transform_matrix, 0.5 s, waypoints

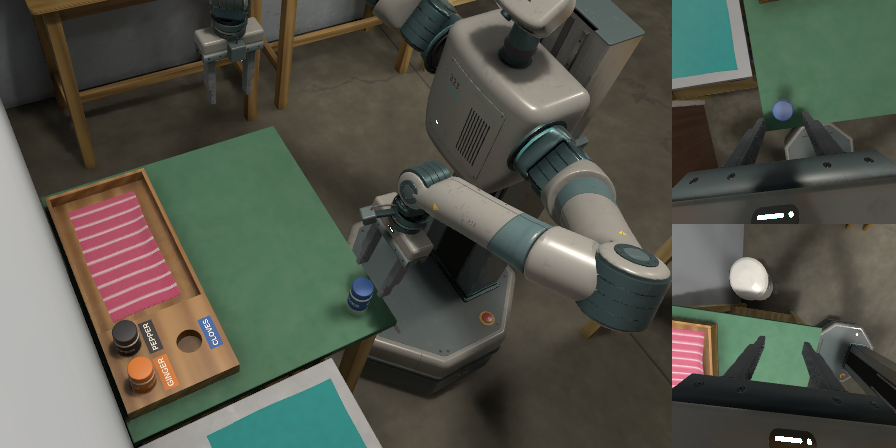R 533 -299 168, 1 0 -100, -100 0 -1, 70. L 459 204 123, 18 0 -98, -1 -100 0, 69. Camera 966 669 1212, -37 -45 -81, -86 49 13
right matrix: -0.004 -1.000 0.006 0.533 -1.000 0.004 0.002 -0.299 -0.002 -0.006 -1.000 0.168; gripper: 0.070
left matrix: 0.984 -0.010 0.176 0.459 -0.009 -1.000 -0.002 0.204 0.176 0.000 -0.984 0.123; gripper: 0.069

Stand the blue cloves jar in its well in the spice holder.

right matrix: -0.004 -1.000 0.006 0.533 -1.000 0.004 0.003 -0.299 -0.003 -0.006 -1.000 0.168
left matrix: 0.984 -0.010 0.177 0.469 -0.010 -1.000 -0.002 0.204 0.177 0.000 -0.984 0.103; gripper: 0.063
